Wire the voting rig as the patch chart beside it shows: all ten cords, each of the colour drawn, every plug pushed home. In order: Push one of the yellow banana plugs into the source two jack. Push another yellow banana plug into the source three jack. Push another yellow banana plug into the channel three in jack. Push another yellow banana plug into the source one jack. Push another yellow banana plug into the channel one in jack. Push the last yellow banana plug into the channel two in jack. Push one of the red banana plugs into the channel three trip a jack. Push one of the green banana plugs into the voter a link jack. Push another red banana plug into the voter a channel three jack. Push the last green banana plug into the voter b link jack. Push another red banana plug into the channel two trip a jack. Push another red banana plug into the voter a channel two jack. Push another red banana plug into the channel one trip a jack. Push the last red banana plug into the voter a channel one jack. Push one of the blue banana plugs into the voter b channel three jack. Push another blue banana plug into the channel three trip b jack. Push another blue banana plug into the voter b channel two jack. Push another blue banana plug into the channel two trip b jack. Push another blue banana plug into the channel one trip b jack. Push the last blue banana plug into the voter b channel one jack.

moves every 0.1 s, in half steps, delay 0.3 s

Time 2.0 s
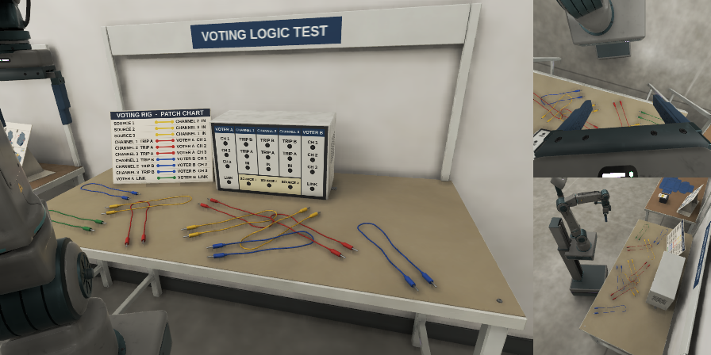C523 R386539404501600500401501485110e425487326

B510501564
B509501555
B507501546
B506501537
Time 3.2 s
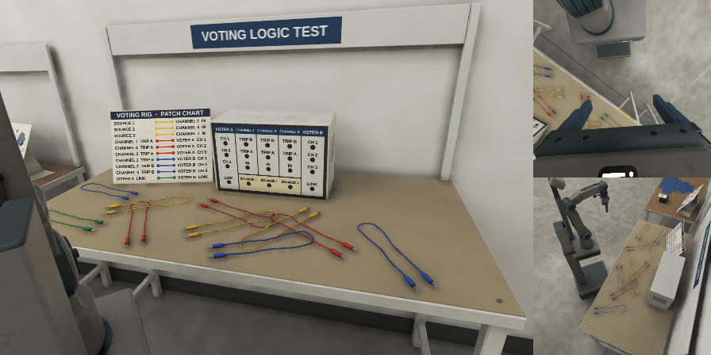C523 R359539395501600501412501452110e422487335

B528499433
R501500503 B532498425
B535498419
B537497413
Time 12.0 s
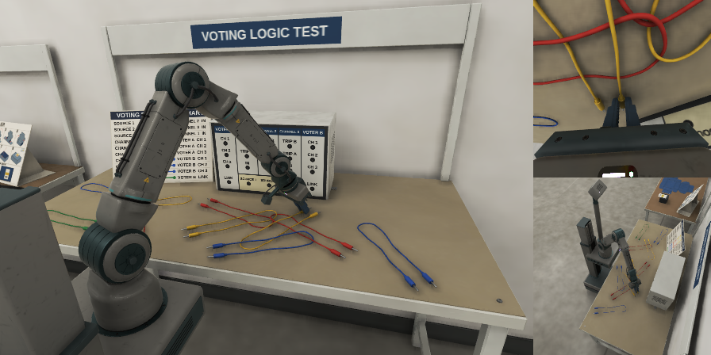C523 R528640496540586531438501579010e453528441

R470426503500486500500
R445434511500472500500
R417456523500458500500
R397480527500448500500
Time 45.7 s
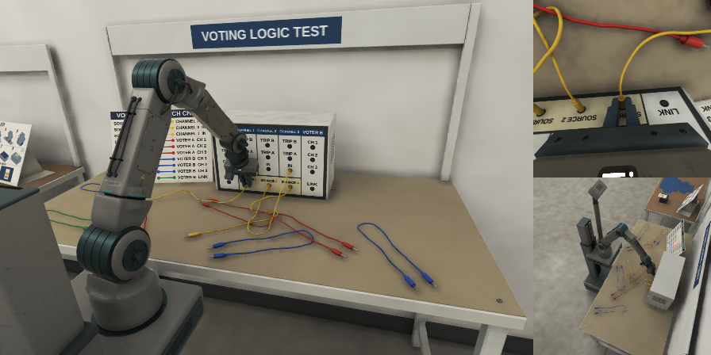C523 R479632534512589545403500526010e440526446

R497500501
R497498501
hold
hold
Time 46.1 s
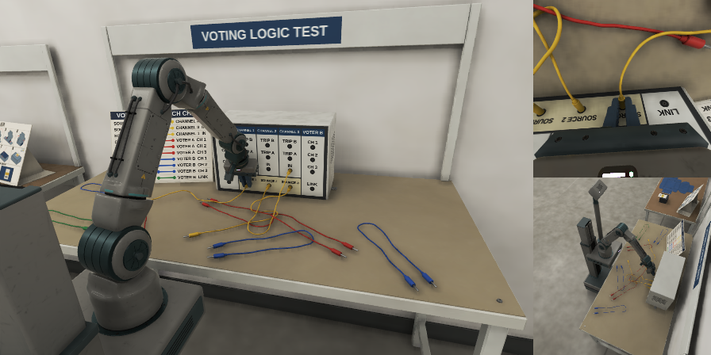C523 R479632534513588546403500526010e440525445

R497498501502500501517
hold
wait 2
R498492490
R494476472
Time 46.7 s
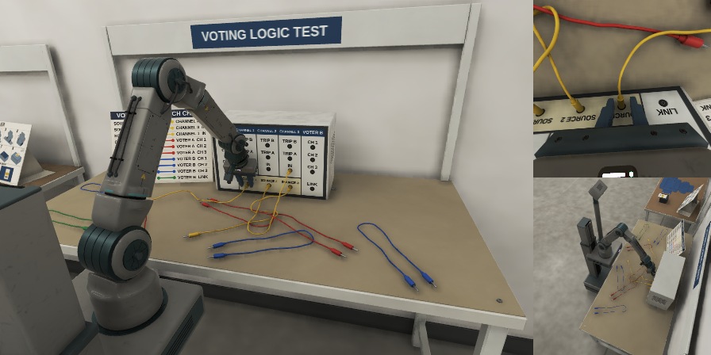C523 R478632534513587547403500526027e440525445

R485458450500492500500
R476450432500480500500
R471454428500466500500
R469468431500452500500
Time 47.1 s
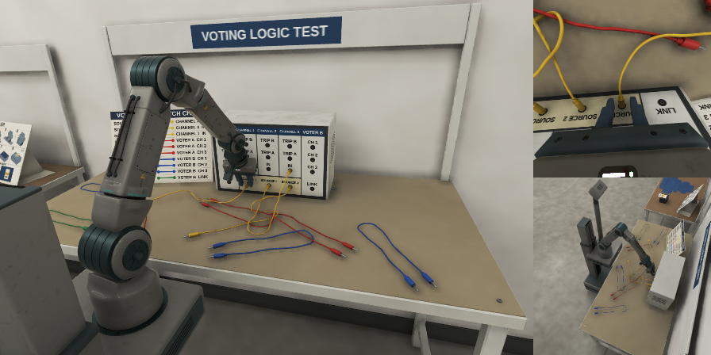C523 R477629530512587547403500526027e439522439

R469480437500440500500
R470488443500436500500
R470490447500436500500
R468492448500436500500e504496479
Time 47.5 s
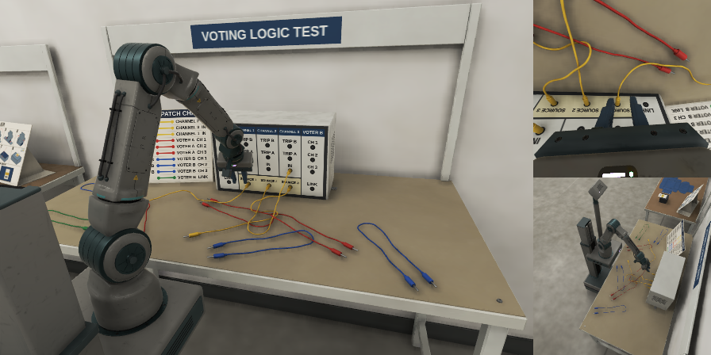C523 R472621516500587549400500500027e440516424

R469492446500436500500
R471494446502436501500
R471496446499436502500
R471498446499436502500
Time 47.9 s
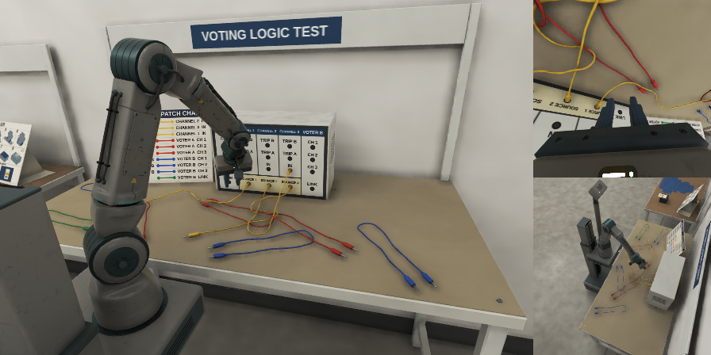C523 R466619505480587544409501458027e441515418

R470498447500436500500
R471500446500438500500
R471502446499438502500
R469504445499438502500
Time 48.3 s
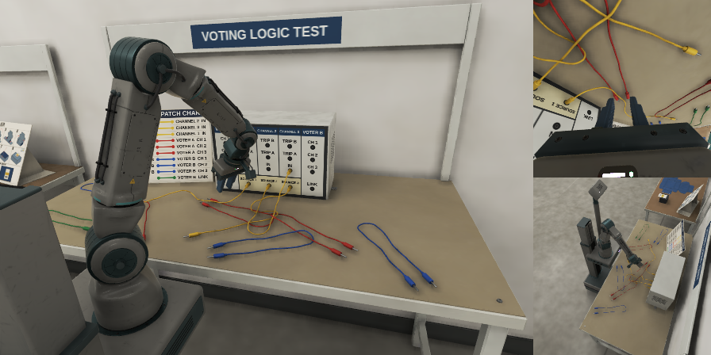C523 R460618494462587531436500423027e443515416

R471506446499436502500
R472506444500436500500
R472506444500438500500
R470508443500438500500
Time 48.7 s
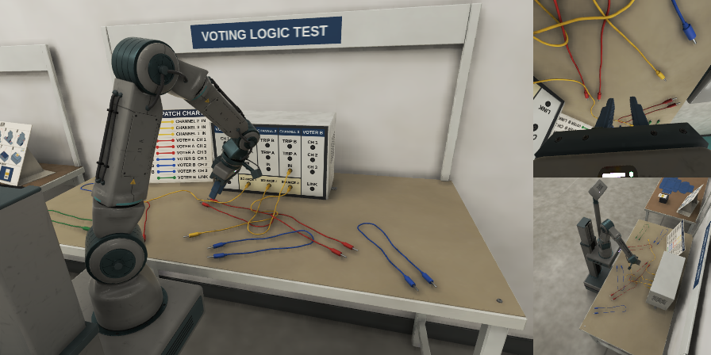C523 R455618483452587513474500403027e444516416

R466518447500444500500
R464532455500454500500
R469534469498470499500
R481524484
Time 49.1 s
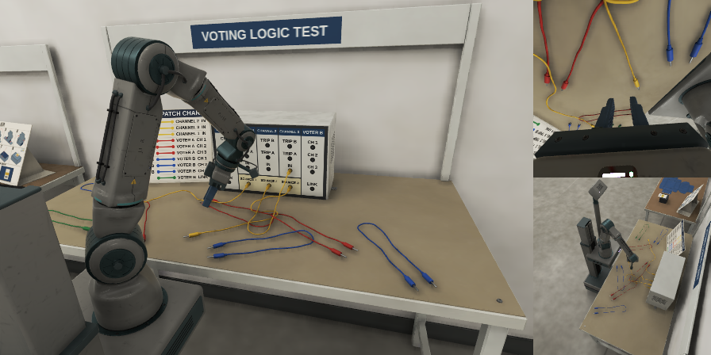C523 R449620472451587491518500402027e443515416

R492514494
R496506498
hold
hold
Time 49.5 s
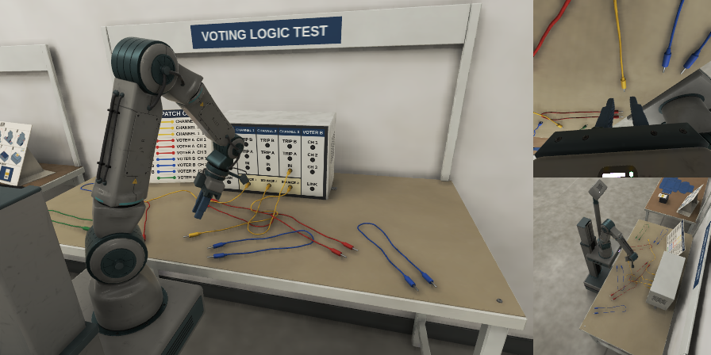C523 R444625466454587482535500406027e443516418

R500500500
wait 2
R496516496
R492532494500498500500
R489544490
R489546490500498500500
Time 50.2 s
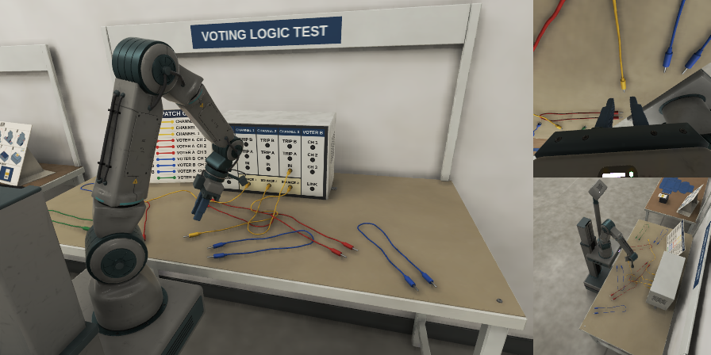C523 R444626466454587483535500406027e443516418

R489546490
R494540495
R496532498
R498522499
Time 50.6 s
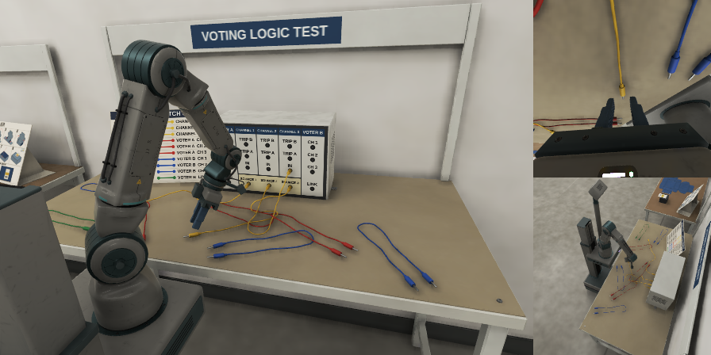C523 R441635464454587482536500407027e448518421

R498512499
R500506500
hold
hold
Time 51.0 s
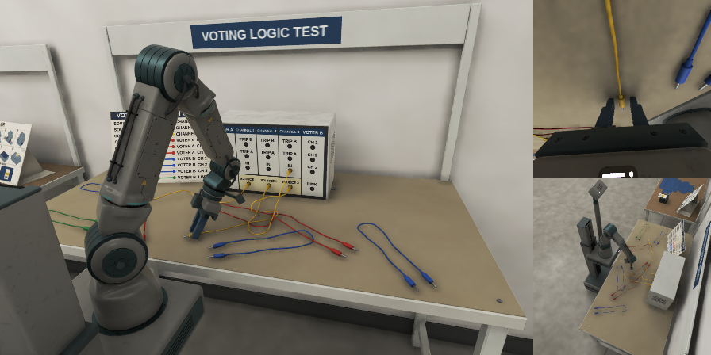C523 R441640464453587482536500407027e451520423

R500506500500500500473
hold
hold
hold
R499494502
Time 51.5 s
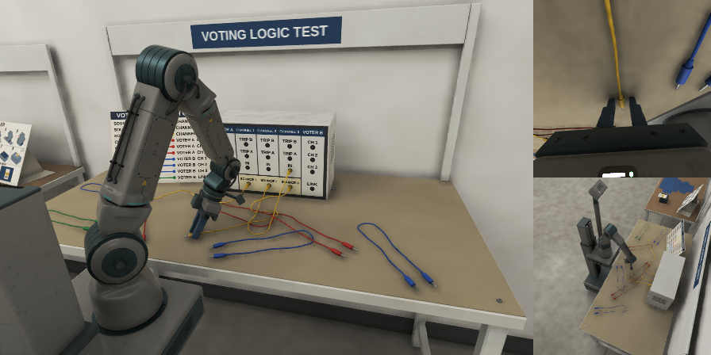C523 R441640464453586482536500407011e451520423

R501470503
R505444507500506500500
R513426515500520500500
R522432529500536500500
R528448538501550503500
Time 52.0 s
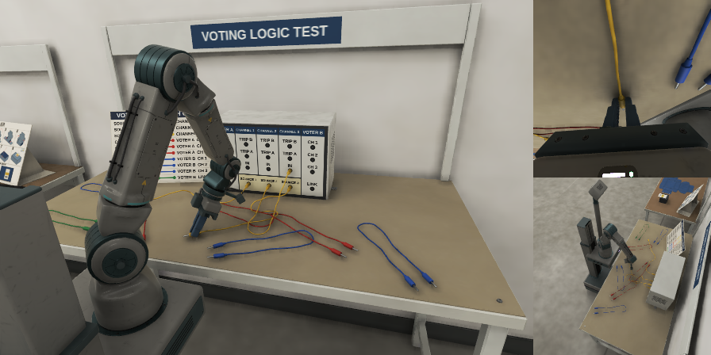C523 R441637464453587482536500407010e447518421

R530466544501558503500
R531474546499562502500
R529478546500562500500
R529480546500562500500
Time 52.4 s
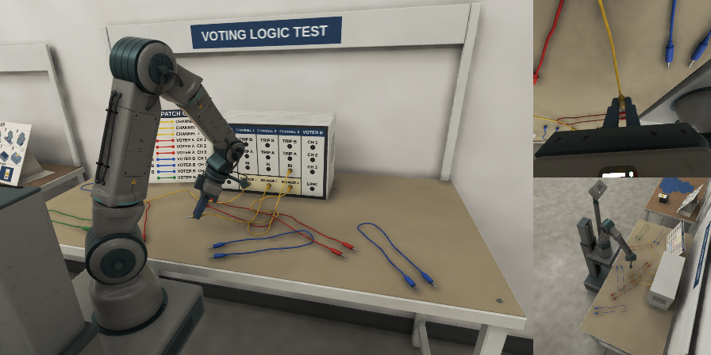C523 R445625470450587495509500400010e442515416

R531480545500560500500
R531482545500560500500
R531484546500562500500
R530484544500562500500
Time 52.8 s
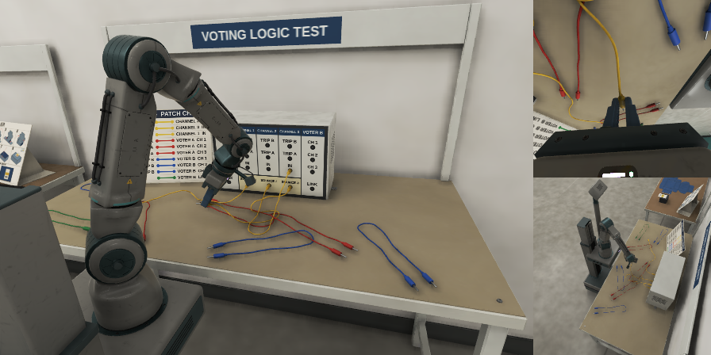C523 R451620479452586516467499406010e439514414

R530486544501562498500
R531486545501560498500
R531488545502560501500
R531490545502562501500
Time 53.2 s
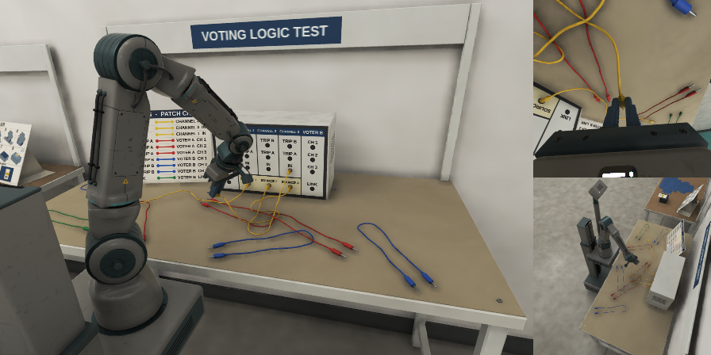C523 R457617488463587534431499428010e436513412

R531492542500562500500
R531490542500562500500
R531492545500560500500
R531494545500560500500
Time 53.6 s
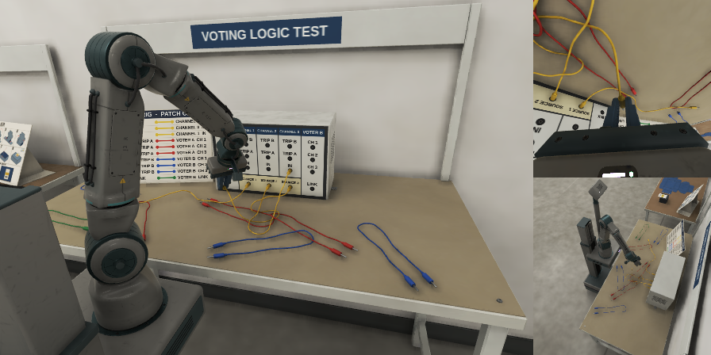C523 R463615497481586547407499463010e433512412

R531496551500558500500
R532500561501552498500
R531506569500540500500
R526510569500522500500
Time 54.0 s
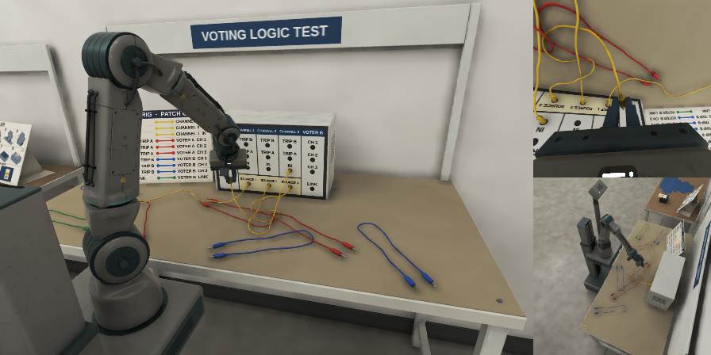C523 R469614506501587550400500503010e432513415

R519510552
R512508530
R505504513
hold
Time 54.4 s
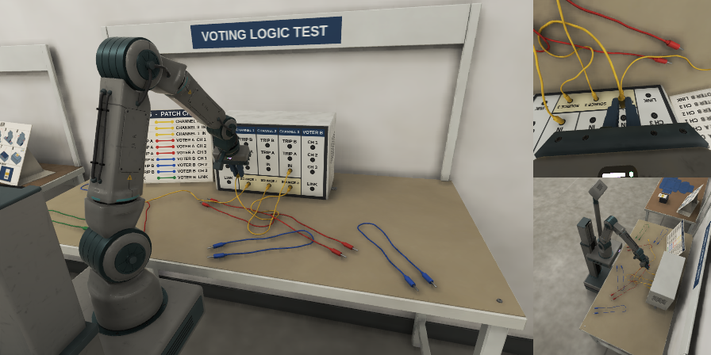C523 R475615520513587548403500526010e435516426

R501500503
hold
R500500500
hold
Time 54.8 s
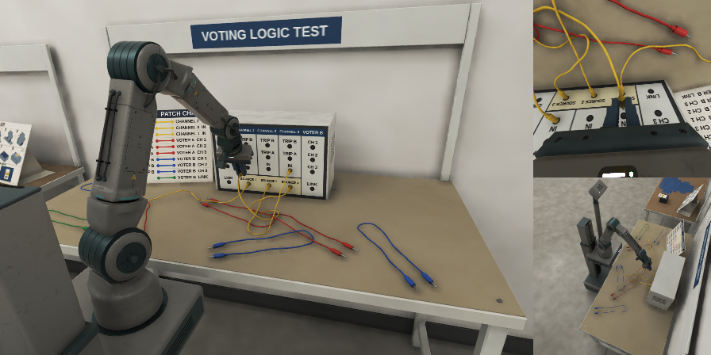C523 R475616523513586549403500526010e436517427

hold
R500500500
hold
R501500503
R504498511500502500500
R505498521500504500500
R508498529
R508500529503502499500
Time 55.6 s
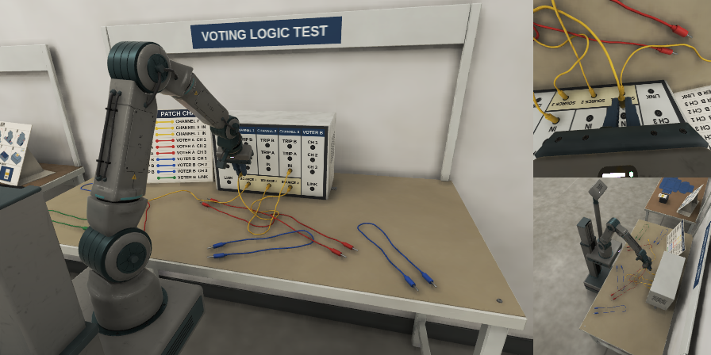C523 R476616523513586549403500526010e436517428

R508502524
R507502521
R505500521
R507500521
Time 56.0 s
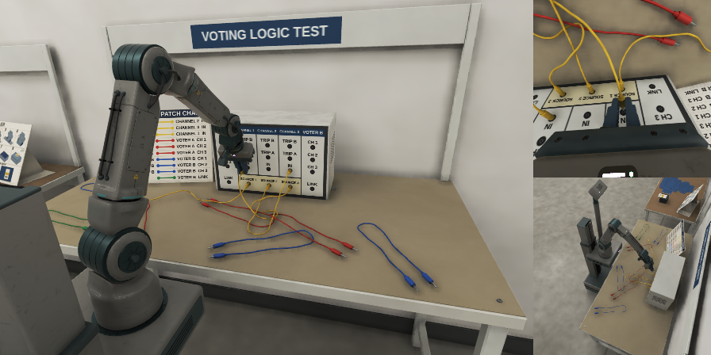C523 R477616528514586549404500528010e438518432

R506500523
R506500528
R506500523
R508500524
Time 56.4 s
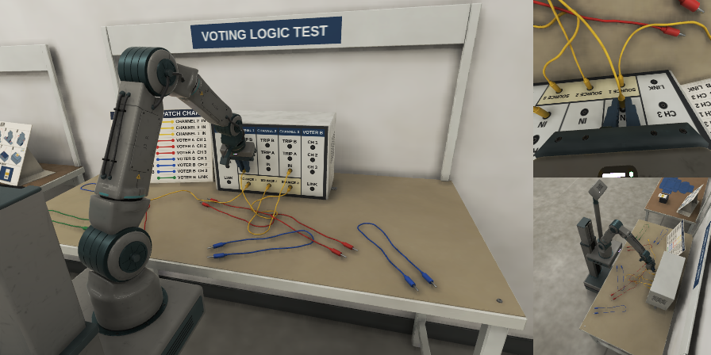C523 R478616532514586549404500528010e439520435

R507500521
hold
R503500508
R499500502
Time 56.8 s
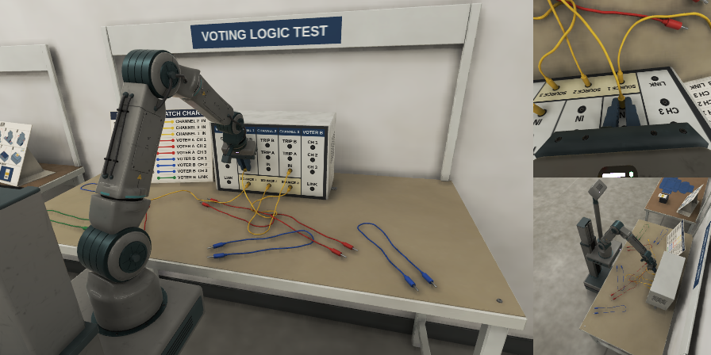C523 R479616534514587548404500528010e439521437

R499500497503500499500
hold
hold
hold
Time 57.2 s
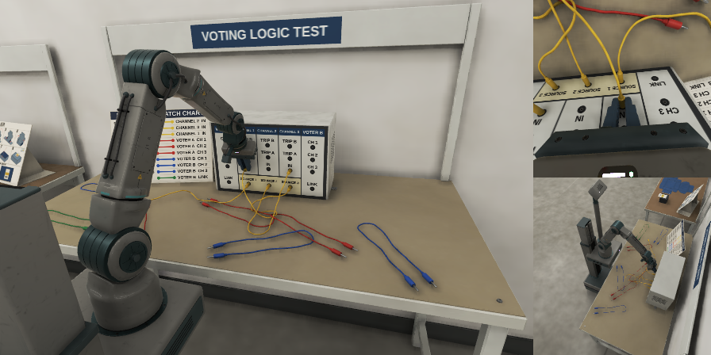C523 R479616534514586549404500528010e439521436

hold
R499500497500500500516
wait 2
R500498500
R497490492
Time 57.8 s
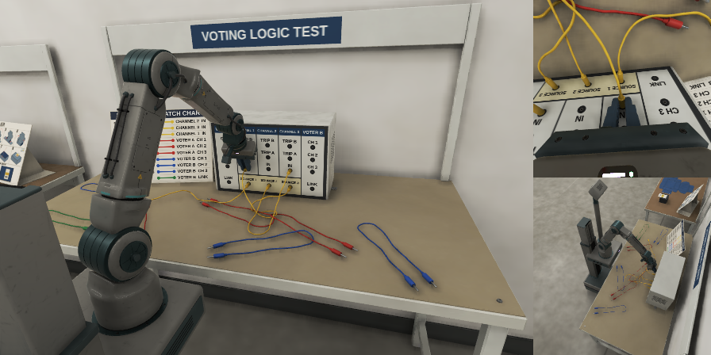C523 R479616534514586549404500528026e439520436

R491474473
R475460456500492500500
R451454446500482500500
R426462456500466500500
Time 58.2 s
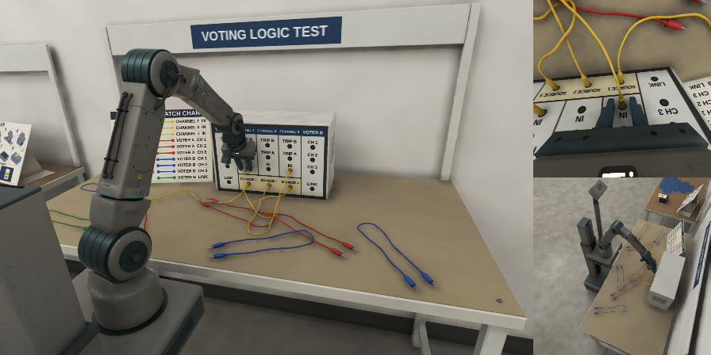C523 R478615533514586549404500528026e438519433

R402480473500450500500
R389498490500440500500
R385506498499436502500
R385506498499434502500
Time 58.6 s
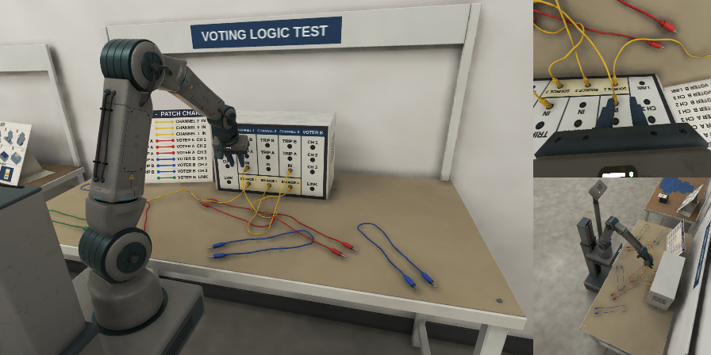C523 R467607523507586551401500513026e433514421

R385508498500434500500
R385510498500436500500
R385512498500436500500
R386512497499436502500
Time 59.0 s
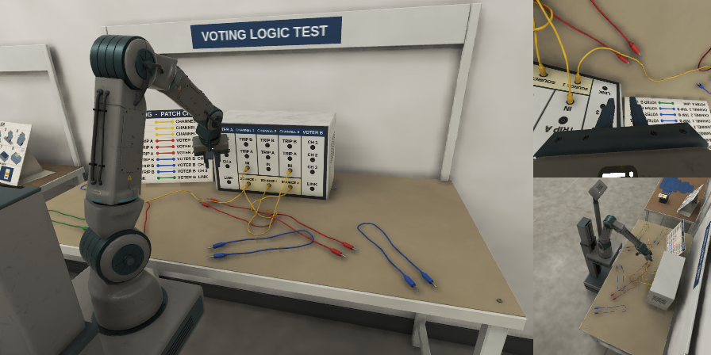C523 R445607522484586548405500469026e432514420

R386514497499436502500
R386514497500436500500
R387516498500436500500e523522547
R386518497500436500500
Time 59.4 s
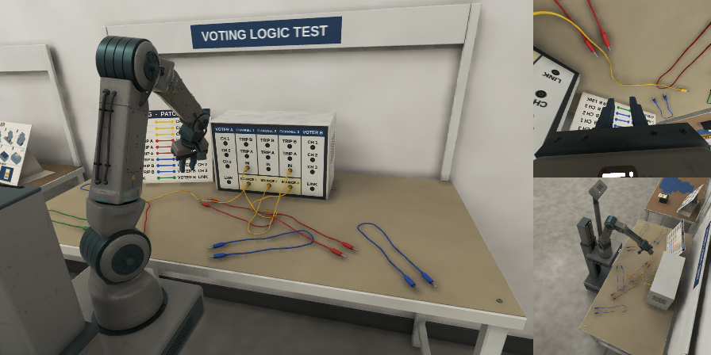C523 R422610521465586537428500431026e434515425

R387520498500436500500
R386522497500436500500
R386522495500436500500
R388524496500436500500
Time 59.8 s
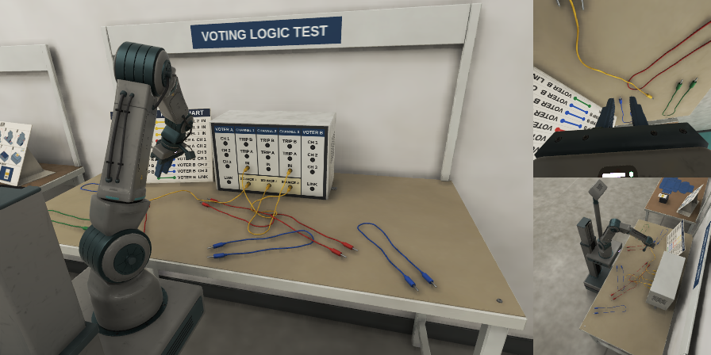C523 R399613520453586518464500407026e438520436

R389526494500438500500
R400532495500448500500
R419540493500462500500
R444538492500478500500
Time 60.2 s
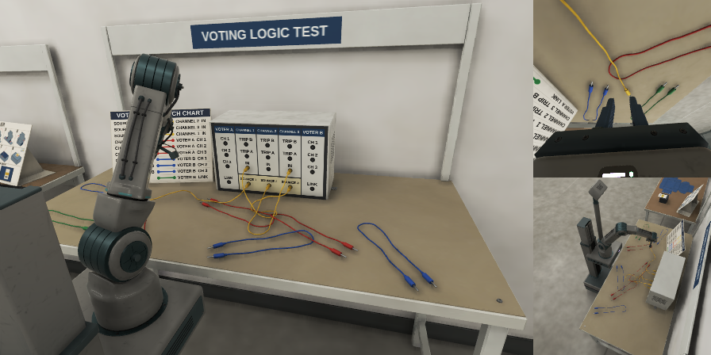C523 R376618519450587496508500400026e436529452

R470526494
R490512497
R498504499
hold
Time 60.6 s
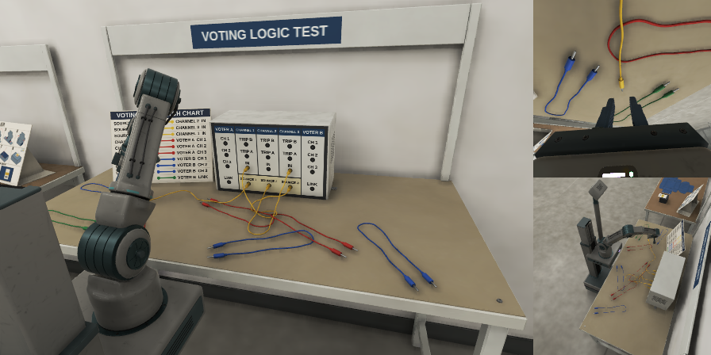C523 R361625518453587483532499405026e431535461

hold
hold
R496516498
R493532496
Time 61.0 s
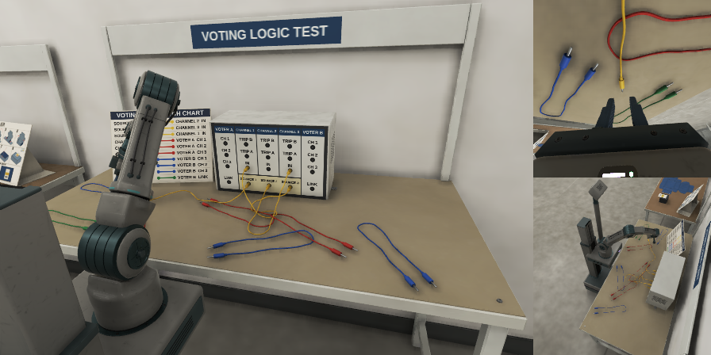C523 R361626518453587484532500405026e431535461

R489546495500502500500
R491548496
R493546496
R494540499
R496530498
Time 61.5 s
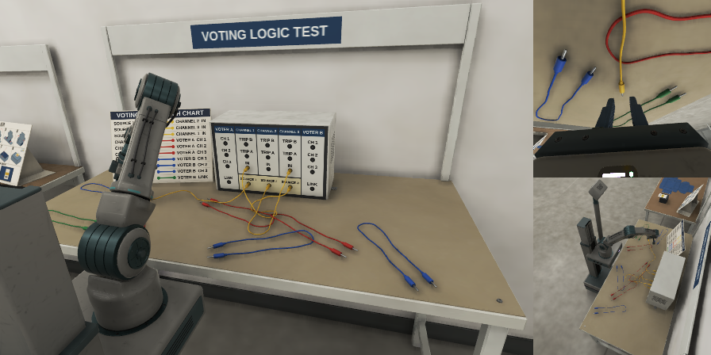C523 R359633517453587484531500405026e431538464

R496522498
R498512499
R500506500
hold
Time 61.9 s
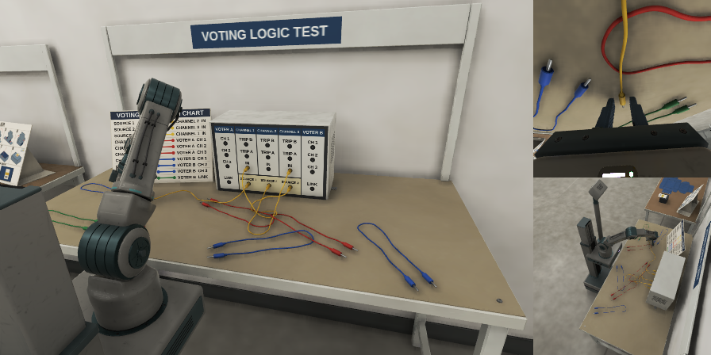C523 R358640516453587484531500405026e431541467

hold
R500506500500502500474
hold
hold
hold
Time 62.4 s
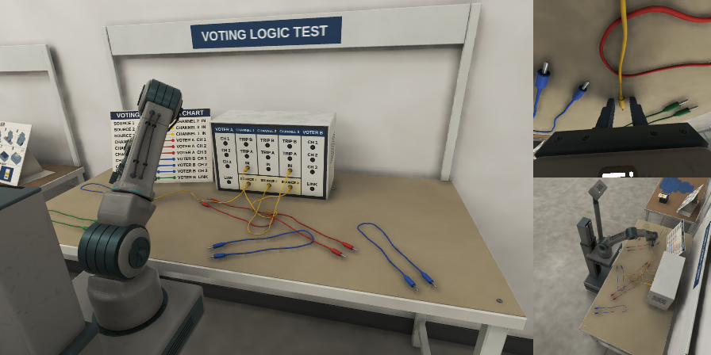C523 R358641516452587485531500405026e431541467

R499494502
R502468501
R515442501500506500500
R539428497500516500500
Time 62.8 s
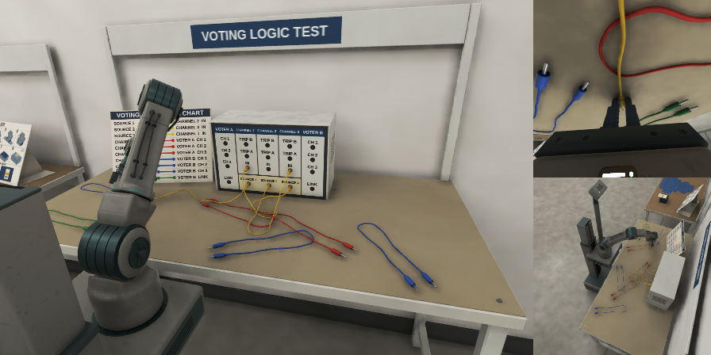C523 R358641516452587485530500405010e431541467

R567436495500528500500
R591452492499540502500
R606468490499550502500
R615476488500554500500
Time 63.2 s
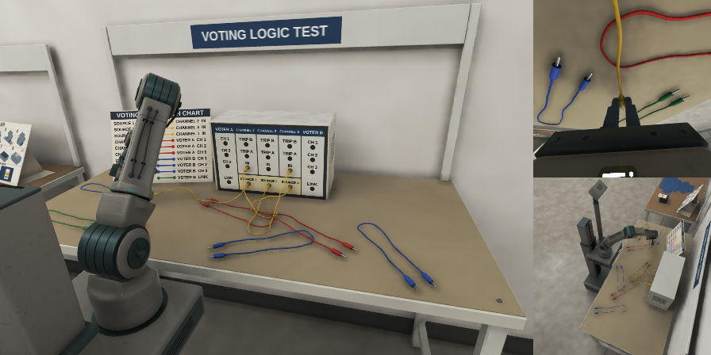C523 R363630517452587489523500403010e434533458

R615480488498554499500
R618480487498554499500
R619482490500554500500
R619482490500554500500
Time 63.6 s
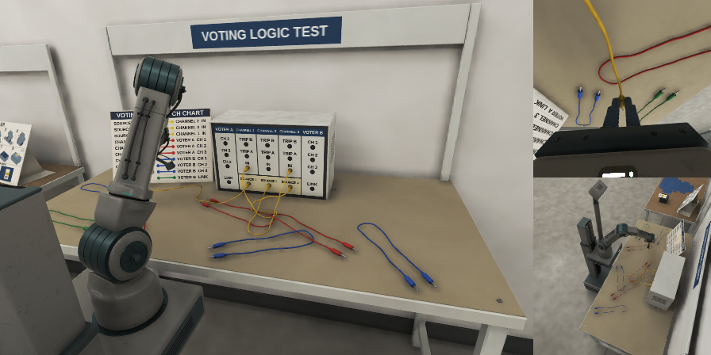C523 R384623515450586506489500401010e440523440

R617484489500554500500
R617484489498556499500
R618486487498556499500
R618486487500556500500
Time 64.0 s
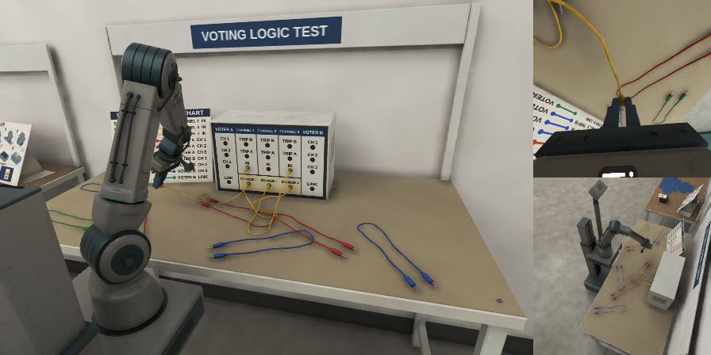C523 R408619513455586524453500412010e439517426

R622488489501554498500
R621490486500556500500
R620490488500556500500
R620492488500556500500
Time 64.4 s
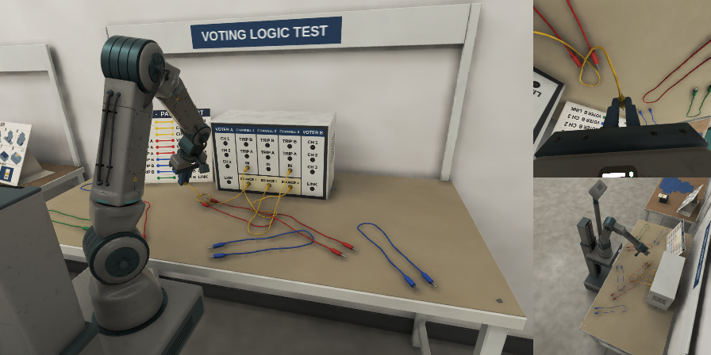C523 R431617511467586539423500436010e436514417

R620492488499556497500
R621494486498556499500
R621492486500554500500
R620494488500554500500
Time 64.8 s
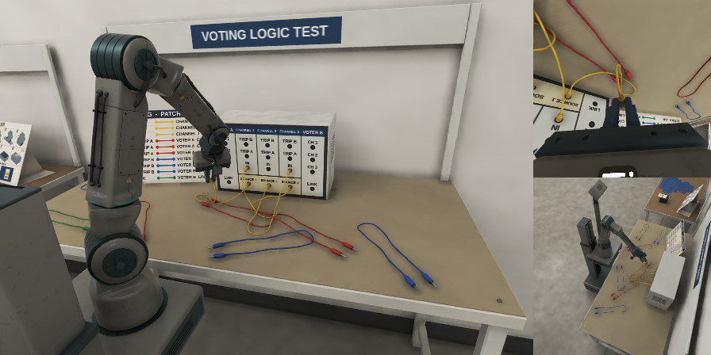C523 R455615509484586548405499470010e435513415

R613496498501552498500
R601500512501546498500
R581506531500532500500
R554512549498518499500
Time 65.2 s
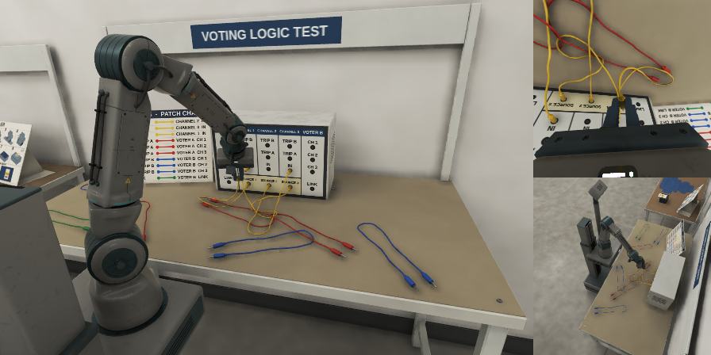C523 R479613506503586550400499507010e438514416

R527512549
R510508534
R504502515
R502502505
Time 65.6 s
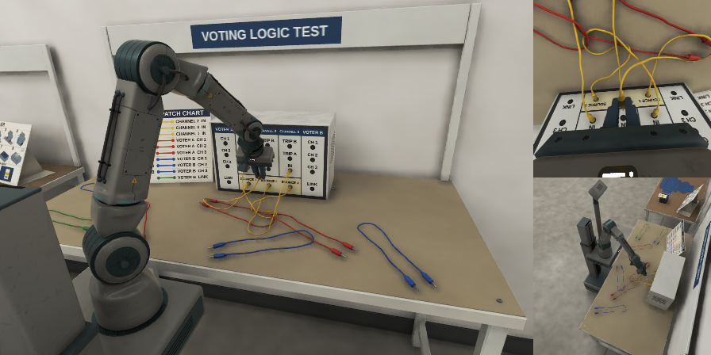C523 R494615514513587548404500527010e444518424

hold
R499500502
hold
hold
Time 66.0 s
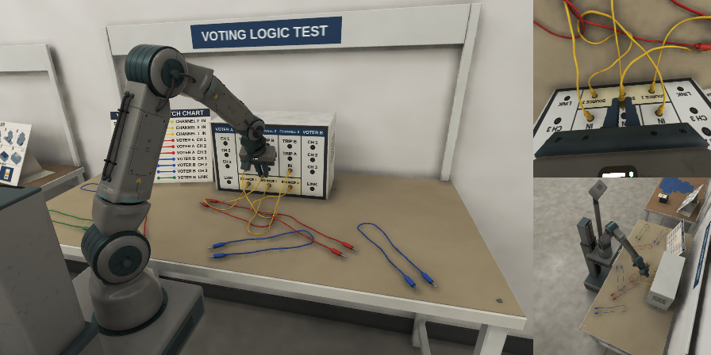C523 R495616517514587548404500527010e445519426

hold
R504498511502500501500
R507498521
R508498529503498499500
R506500528
R506500523
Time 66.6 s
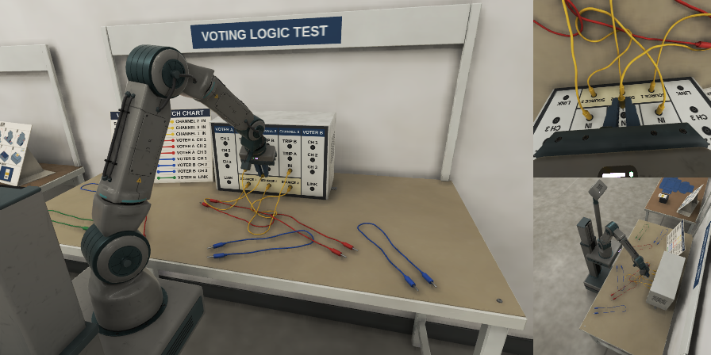C523 R495615519513586549404500527010e446519427

R507502521
R507500521
R505500521
R507498526
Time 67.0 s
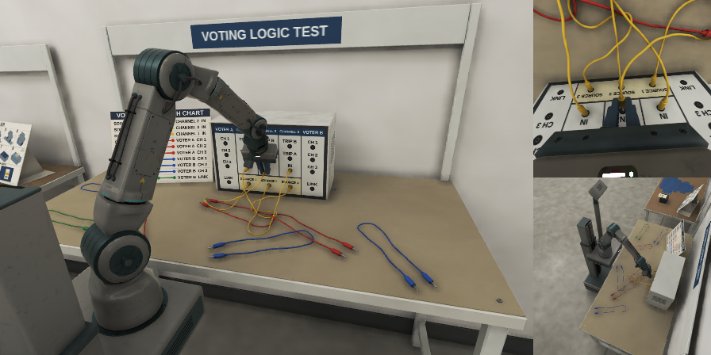C523 R497616524514586550403500526010e448521430

R506498528
R505498525
R505498525
hold
